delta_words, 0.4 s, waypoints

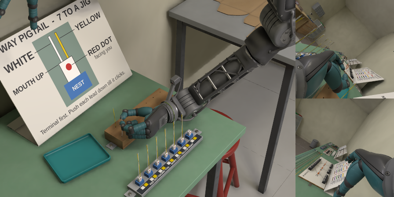R -309 536 898, -27 91 -31, -61 -41 -68, 96, tips 15 -12 123, 21 106 124, 4 106 125, -13 107 122. L -87 843 908, -100 0 -2, -2 12 99, 6, tips 18 -32 107, 18 -62 108, 6 -43 74, -10 -40 66. Base. Camera 941, -1 64 77, 100 1 0

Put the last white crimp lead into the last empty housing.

R right 0t500500500 L away 2 close 1t500497500i500503500m500500500r500499499
